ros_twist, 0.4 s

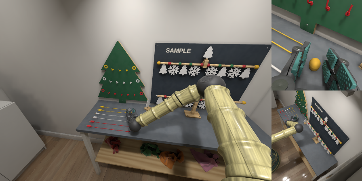R 847 -38 30, 95 8 -32, 8 -100 0, 40. Base. Head -6 30. Camera 140 -10 654, 86 -9 -50, -10 -99 0

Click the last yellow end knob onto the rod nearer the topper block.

twist: {linear: {x: 0.000, y: 0.001, z: 0.000}, angular: {x: 0.01, y: -0.01, z: 0.02}}
gripper: {position: 0.012}
cmd_vel: {linear: {x: 0.000, y: 0.000}, angular: {z: 0.000}}
head: {pan: 0.00, tilt: 0.00}
